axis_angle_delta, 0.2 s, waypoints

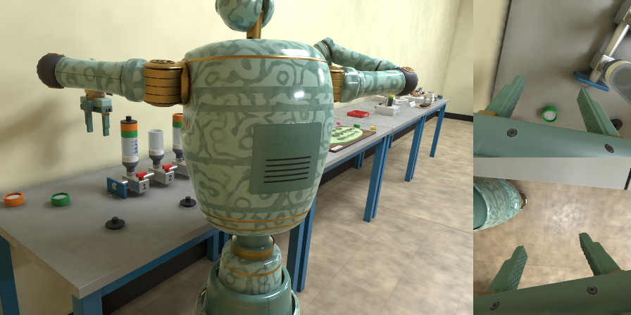R 318 -400 318, 0 0 -100, 74 -68 0, 73. L 543 380 206, 0 -1 -100, -79 -61 1, 73. Base. Camera -839 431 542, 87 -38 -30, -38 -92 5

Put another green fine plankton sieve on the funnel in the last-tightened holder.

right position: 0.0 0.0 0.0
left position: -3.0 5.1 -3.3; rotation: 0.14 0.06 -0.99 1.8
